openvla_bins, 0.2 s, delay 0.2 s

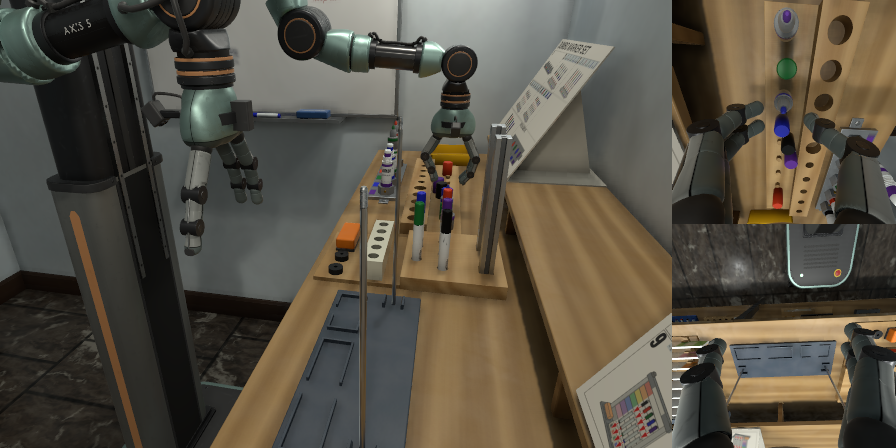R -133 -12 533, 2 91 41, 22 -40 89, 126, tips 0 -75 146, 12 74 147, -12 74 147. L 249 -107 986, 2 92 40, -97 -7 21, 44, tips 0 31 146, 12 -30 147, -12 -30 146. Base. Camera 1201, -2 -91 -41

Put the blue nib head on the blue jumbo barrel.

128 128 128 128 128 128 255 128 128 128 128 128 128 128 128 128 129 139 132 128 128 128 55 128 124 128 128 131 128 128 130 128 128 128 128
